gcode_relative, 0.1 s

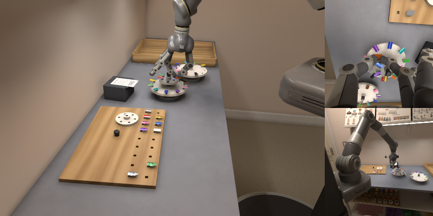R 620 112 149, 4 4 -100, 73 69 5, 3, tips 0 -15 176, 30 109 169, 0 12 179, -30 101 173. Base. Camera -113 880 580, 63 -59 -50, -67 -74 2

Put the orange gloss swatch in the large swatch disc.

G91 G1 X8.0 Y-26.7 Z5.2 A-0.3 B0.3 C0.0 S0.0
